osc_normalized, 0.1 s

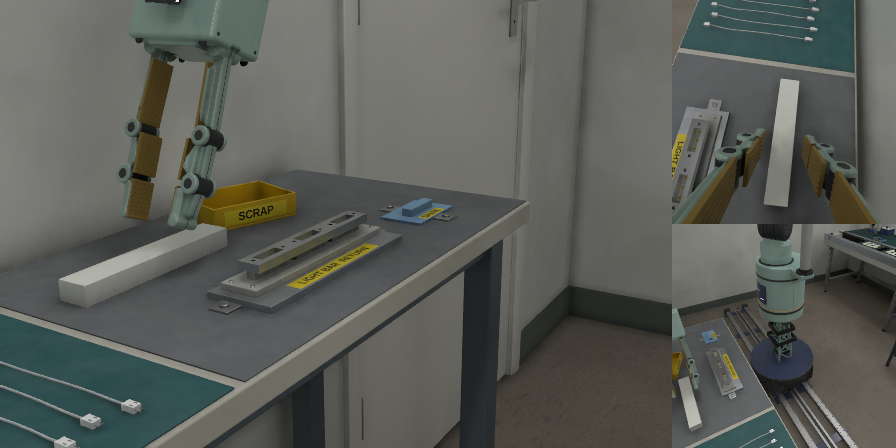R 656 517 871, 1 38 -92, 100 -2 0, 56. Camera 40 1155 1107, 51 -81 -29, -85 -53 -2

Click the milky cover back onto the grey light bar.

[-0.003, 0.031, -0.013, 0.000, 0.000, 0.000, 0.36]
